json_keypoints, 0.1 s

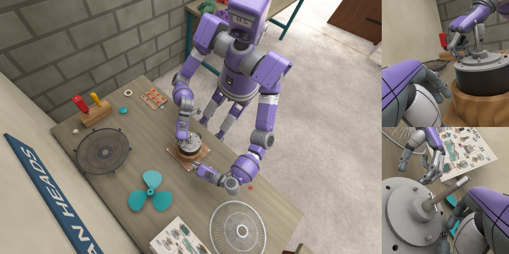R 488 42 126, 25 -7 -97, 69 72 12, 10, tips 17 28 106, 18 64 108, 7 43 74, -10 40 65. L 496 204 87, -18 -54 -82, -49 78 -40, 46, tips 15 -16 124, 24 -77 126, 6 -77 126, -10 -40 66. Base. Camera 804 340 1040, -41 -31 -86, -70 71 8
{"right": {"points": [458.5, 50.0, 242.4, 477.7, 30.7, 124.6, 498.5, 52.4, 128.3], "thumb": [17.0, 28.1, 105.7], "index": [17.7, 63.6, 107.9], "middle": [6.5, 43.2, 73.5], "ring": [-10.0, 40.3, 65.2]}, "left": {"points": [518.5, 268.2, 186.1, 480.5, 229.1, 74.3, 512.4, 178.1, 100.6], "thumb": [15.0, -16.2, 124.4], "index": [24.0, -76.7, 125.7], "middle": [6.0, -76.8, 125.7], "ring": [-10.2, -40.4, 66.0]}, "base": [0.0, 0.0, 0.000]}

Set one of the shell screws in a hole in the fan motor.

{"right": {"points": [457.0, 42.9, 257.1, 475.5, 22.8, 139.1, 497.8, 46.8, 143.1], "thumb": [17.6, 25.8, 106.8], "index": [17.6, 63.6, 107.8], "middle": [6.5, 43.3, 73.3], "ring": [-10.0, 40.3, 66.0]}, "left": {"points": [518.6, 268.1, 186.3, 480.5, 229.2, 74.4, 512.6, 177.9, 100.8], "thumb": [14.6, -16.2, 124.4], "index": [23.9, -77.1, 125.7], "middle": [5.9, -77.2, 125.6], "ring": [-10.2, -40.4, 65.4]}}
